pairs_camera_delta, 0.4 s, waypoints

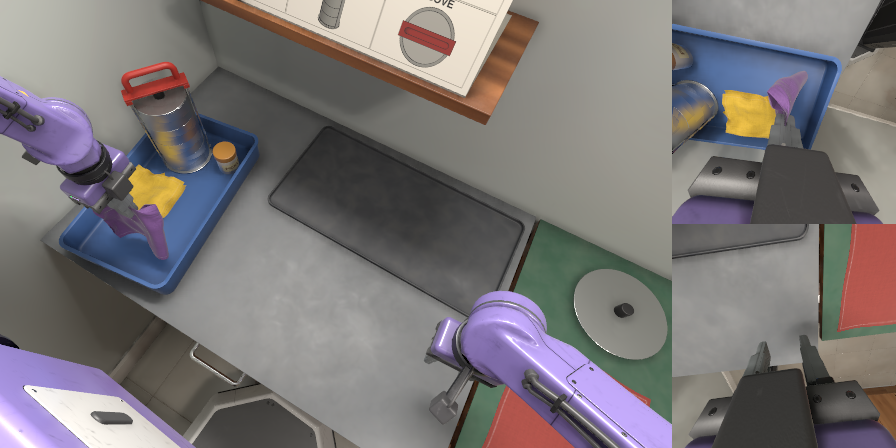R 173 214 612, -4 45 89, 89 42 -17, 44. L -378 -29 712, -4 45 89, -40 81 -43, 3. Base. Camera 798, 4 -45 -89

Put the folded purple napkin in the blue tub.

R: position x=+0 y=+0 z=+0 | L: position x=-4 y=+19 z=+29 rotation rx=+0.5 ry=-0.3 rz=+0.2 grip=-2 | base forward=+0 left=+0 turn_left=+0.0
